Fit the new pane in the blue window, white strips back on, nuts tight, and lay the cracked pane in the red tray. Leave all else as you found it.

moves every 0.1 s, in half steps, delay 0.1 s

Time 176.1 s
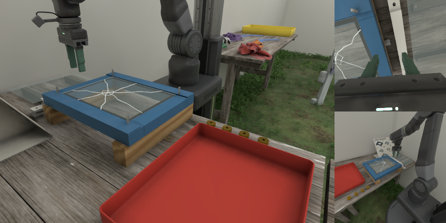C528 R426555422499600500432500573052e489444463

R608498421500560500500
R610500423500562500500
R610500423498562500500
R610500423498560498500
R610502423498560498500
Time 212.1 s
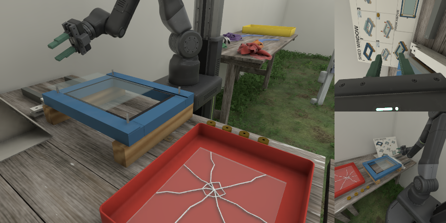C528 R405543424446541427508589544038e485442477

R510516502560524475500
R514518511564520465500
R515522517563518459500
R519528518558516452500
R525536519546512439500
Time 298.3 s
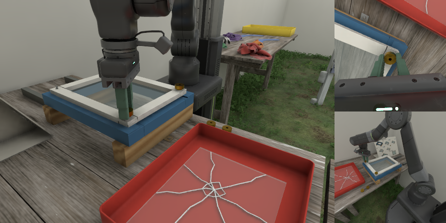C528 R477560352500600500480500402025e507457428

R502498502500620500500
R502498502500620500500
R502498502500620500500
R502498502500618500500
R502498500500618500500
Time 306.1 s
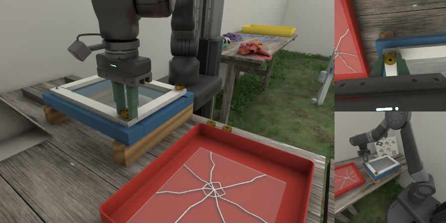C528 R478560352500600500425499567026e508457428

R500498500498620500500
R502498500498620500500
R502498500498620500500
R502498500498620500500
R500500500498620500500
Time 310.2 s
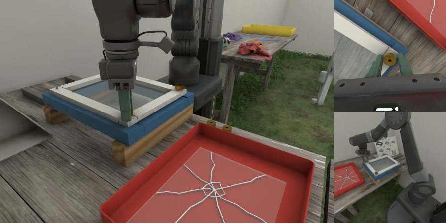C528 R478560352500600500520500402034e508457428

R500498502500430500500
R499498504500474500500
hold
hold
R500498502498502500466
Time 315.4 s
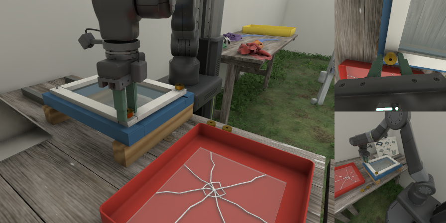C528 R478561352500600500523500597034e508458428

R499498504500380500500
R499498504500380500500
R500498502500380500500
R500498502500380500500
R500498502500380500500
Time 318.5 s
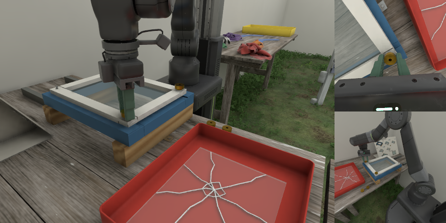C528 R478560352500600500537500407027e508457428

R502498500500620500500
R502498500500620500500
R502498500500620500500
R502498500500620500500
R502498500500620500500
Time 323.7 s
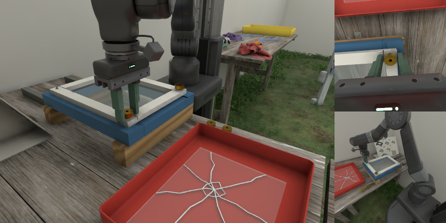C528 R478561352500600500452500412034e508458428

R499498504500380500500
R500498502500380500500
R502498502500382500500
R500498502500382500500
R500498502500388500500
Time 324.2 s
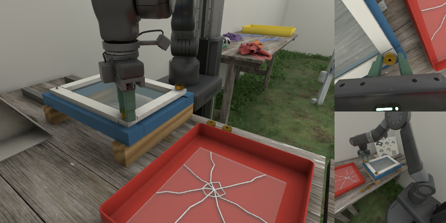C528 R478561352500600500557500418034e508458428

R500498502500430500500
R500500502500474500500
hold
hold
R499498504498502500466
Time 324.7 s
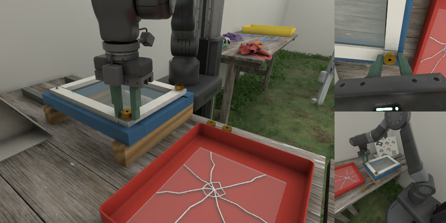C528 R478561352500600500591500459034e508458427

hold
R502498502500500500500
hold
R500498502
hold
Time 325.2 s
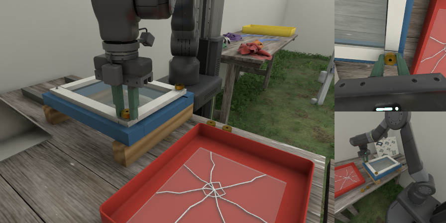C528 R478561352500600500591500458025e508458428

R502498502500508500500
R502498502500546500500
R502498502498586500500
R502498502498606500500
R502498502500610500500
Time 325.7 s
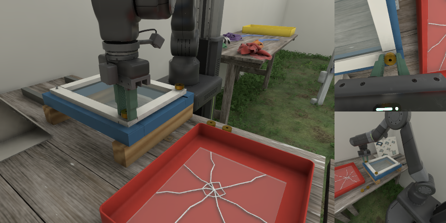C528 R478561352500600500565500424025e508458428

R502498500500612500500
R502498500498612500500
R502498500498612500500
R502498500498612500500
R502498500498612500500
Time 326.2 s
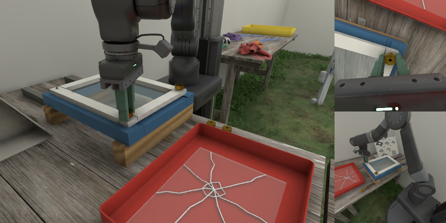C528 R478561352500600500469500405025e508458428

R502498500498610500500
R502498500498610500500
R502498500498612500500
R502496500498612500500
R502496500498612500500
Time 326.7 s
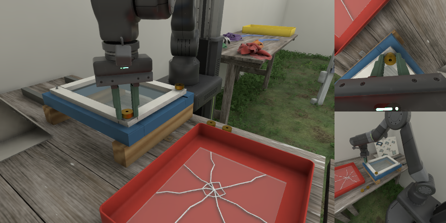C528 R478561352500600500403500478025e508458428

R502496500498612500500
R502496500498612500500
R500496500500610502500
R500496500500610502500
R500496500500612500500
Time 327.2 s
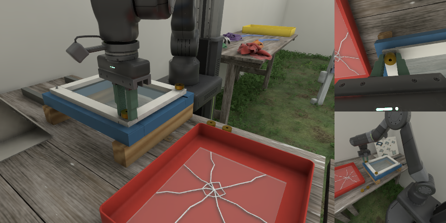C528 R478561352500600500430500572025e507458428

R500496500498612500500
R500496500498612502500
R502496500500608500500
R502496500500584500500
R500498502500462500500
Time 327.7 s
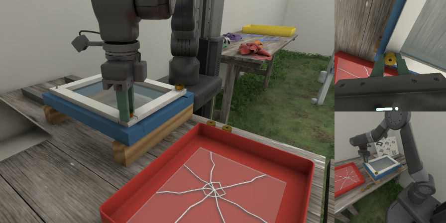C528 R478561352500600501520499598025e508458428

hold
hold
hold
hold
R500498502498526500500
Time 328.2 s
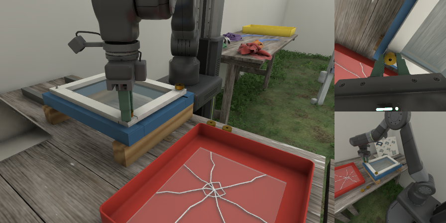C528 R478561352500600501498499600025e508458427

R500498502498556500500
R500498502500572500500
R500498502500576500500
R500498502500578500500
R500498502498572500500
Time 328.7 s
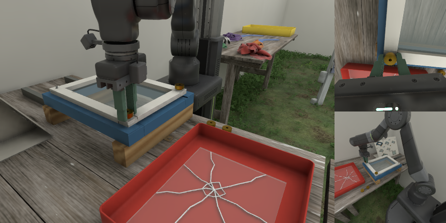C528 R478561352500600501547500588027e508458427

R500498502498546500500
hold
hold
hold
R500498502500502502513
hold
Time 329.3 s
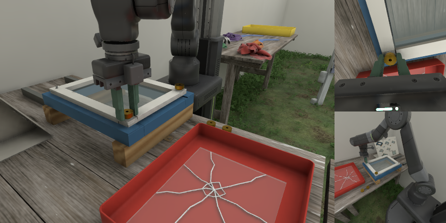C528 R478561352500600500569500573027e507458428

R500498502500500500500
hold
hold
hold
R507484505500496500500
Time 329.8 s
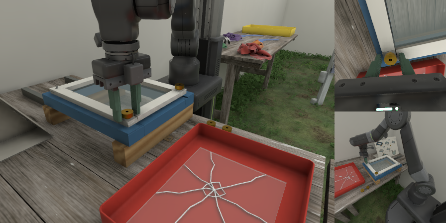C528 R478561352500600500569500572040e508458428

R519456510498486500500
R550450524498462500500
R594470542500430500500
R623490551500406500500
R632498555500400500500
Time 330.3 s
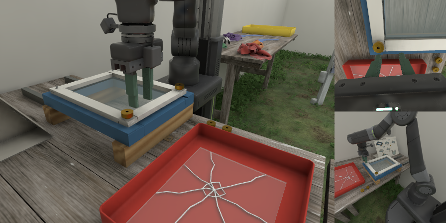C528 R489553357500600499546501589040e513452436

R632500557500400500500
R630500557500398500500
R630504555500400500500
R628516555502402500500
R611544547502414500500
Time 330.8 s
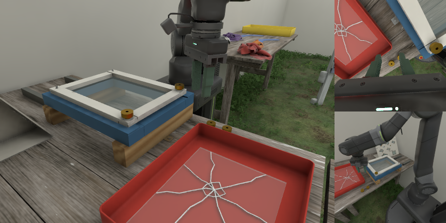C528 R524554371499600499455501589040e527445450

R581584534500438498500
R545600519500464498500
R517588509500484498500
R503556505
R498522502
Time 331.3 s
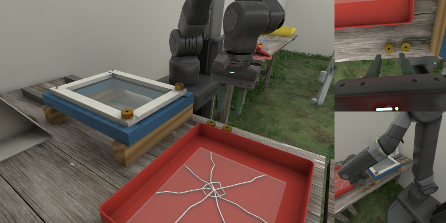C528 R543573379500600499418500557040e536449444

hold
hold
hold
R500524498
R500546498
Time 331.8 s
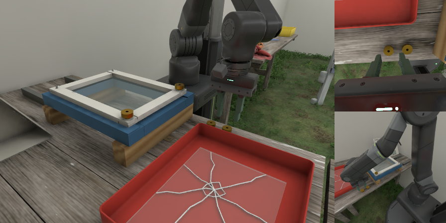C528 R543576379500600499418501557040e537450442

R500550498
R498538500
R498522502
hold
R500500502
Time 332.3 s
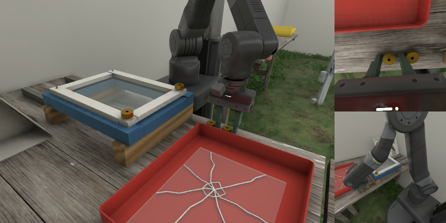C528 R543587378500600499418500557040e539454435

hold
R500498502500500502460
R500498502
R500498502500500500500
hold
hold
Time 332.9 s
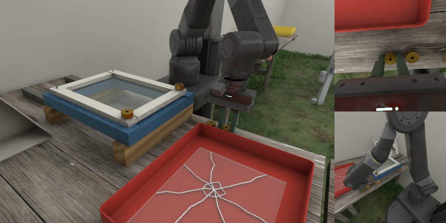C528 R543587378500600499418500557025e540454435

hold
R500494502
R500468502
R500436500
R500400502
R493380503502496500500
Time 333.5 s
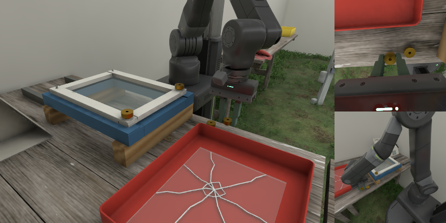C528 R543578378500600499418500557025e538451439

R468380506502480500500
R437398509502460500500
R402436514500438500500
R379474518500422500500
R366494520500416502500
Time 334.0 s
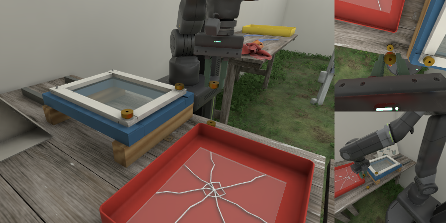C528 R527553380500600499403501524025e528442456

R364500519500414502500
R364500521502414502500
R366500522502414502500
R366500520500414502500
R364500519500414502500
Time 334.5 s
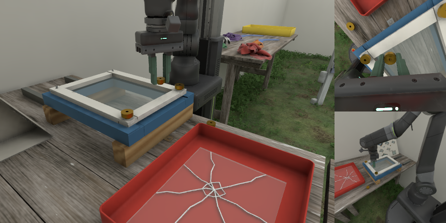C528 R491552385501600500415501448025e516441458

R364500519499414504500
R364500519499414504500
R366500520500412502500
R366502520500412502500
R364500519500414502500
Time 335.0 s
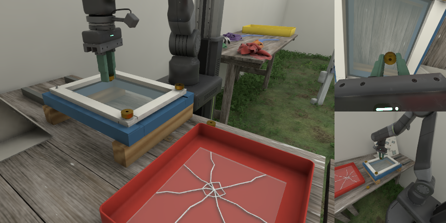C528 R455552390500600500479500402025e503444454

R364500519500414502500
R368500520502416502500
R379504518502422502500
R414520512500444502500
R454532508500468502500
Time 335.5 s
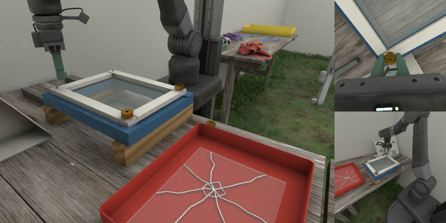C528 R421553394500600500551500414025e485451448

R483524503
hold
R502500502500500500500
hold
hold
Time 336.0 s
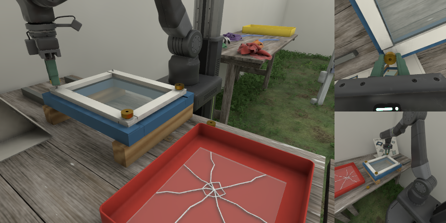C528 R417557395500600500559500419025e481454446

R502502500
R500504498
R500506500
R502508500
R502508502
R502506500498508500500
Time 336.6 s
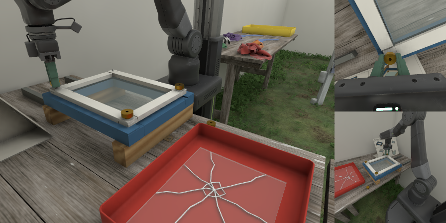C528 R417559394500600500558500419025e480454445

R500502502498548500500
R500498502500594500500
R500498502500616500500
R500498502500620502500
R501498504500618502500
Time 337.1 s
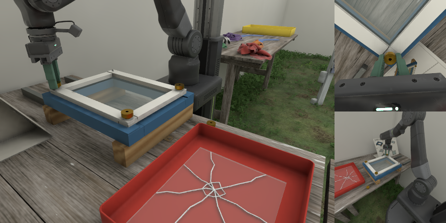C528 R417560395500600500505500400025e480455445

R501498504498618500500
R502498502500620500500
R502498502500620500500
R504498503498620500500
R504498503500620500500
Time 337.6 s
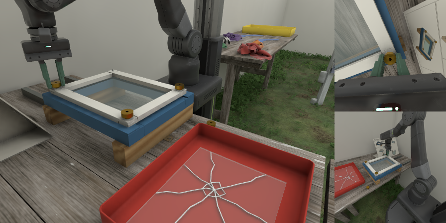C528 R418560395500600500413500451025e480454445

R504498503500618500500
R504498501500618500500
R504498501500620500500
R504498501498620500500
R504498501498618500500
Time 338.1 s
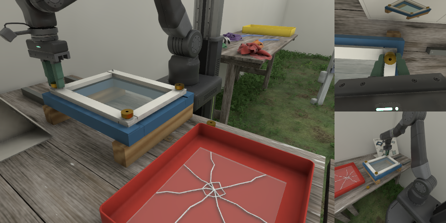C528 R418560395500600500417500556025e480454445

R502498500500618500500
R502498498500620500500
R502498498498620500500
R502498498498618500500
R500498498500618500500
